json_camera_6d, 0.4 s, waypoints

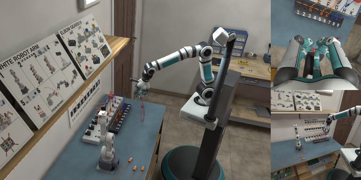R 27 37 1800, -30 75 60, 78 -16 60, 20, tips 0 -19 144, 15 -5 143, 9 13 143, -8 17 145, -18 -9 144. Base. Camera 1289, 5 -85 -53
{"arm": {"position": [0.027, 0.037, 1.800], "rotation": [-0.544, -0.647, 0.535, 0.784, -0.162, 0.600], "gripper": 0.020, "thumb": [0.000, -0.019, 0.144], "index": [0.015, -0.005, 0.143], "middle": [0.009, 0.013, 0.143], "ring": [-0.008, 0.017, 0.145], "little": [-0.018, -0.009, 0.144]}, "base": [0.000, 0.000, 0.000]}

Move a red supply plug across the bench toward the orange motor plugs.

{"arm": {"position": [0.009, 0.189, 1.772], "rotation": [-0.675, -0.557, 0.484, 0.680, -0.215, 0.701], "gripper": 0.018, "thumb": [0.000, -0.020, 0.145], "index": [0.014, -0.005, 0.143], "middle": [0.010, 0.014, 0.143], "ring": [-0.009, 0.012, 0.143], "little": [-0.016, -0.005, 0.143]}, "base": [0.000, 0.000, 0.000]}
